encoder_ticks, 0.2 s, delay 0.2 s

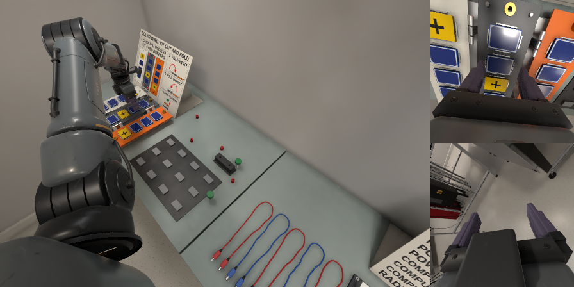R joints -55 56 -92 135 -72 -93 13, -417 -257 950, -78 -20 -59, 15 86 -49, 94. L joints 6 110 -90 58 -9 52 -73, 35 880 860, -1 0 -100, 41 -91 0, 65. Torso joints 336. Base. Head 71 52. Camera 184 72 1462, 20 59 -78, 95 -32 0
1426,2685,1001,3588,1227,987,2191,94,2111,3299,1020,2703,1944,2639,1218,65,336,0,0,2048,2862,2636

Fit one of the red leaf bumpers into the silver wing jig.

1426,2685,1001,3588,1227,987,2191,94,2039,3404,1168,2897,1879,2552,1253,25,336,0,0,2048,2861,2636
